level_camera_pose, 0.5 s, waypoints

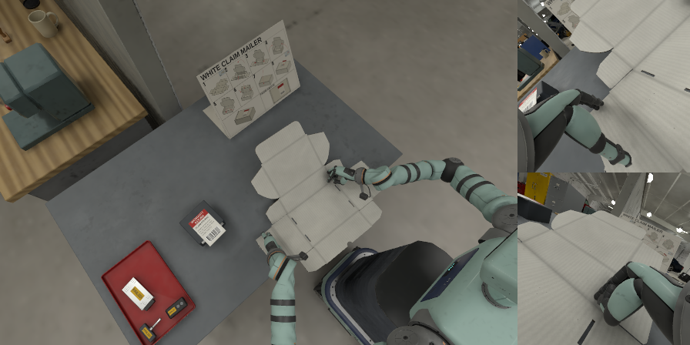R 283 1067 380, -45 89 -10, -71 -28 65, 0, tips 17 37 68, 15 38 104, 5 37 62. L 60 1066 124, 16 99 0, 54 -9 -84, 81, tips 13 10 103, 18 -89 104, 3 -91 105. Base. Camera 1887, 0 93 36, 100 0 0
R571767345455589490429472565000t500500500i500500500m500500500 L515766281516599500554491416081t500500500i500500500m500500500 B500500500

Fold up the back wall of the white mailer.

R569765347455589488426471561000t501501500i499504501 L515767281517598499554490416081m500504501
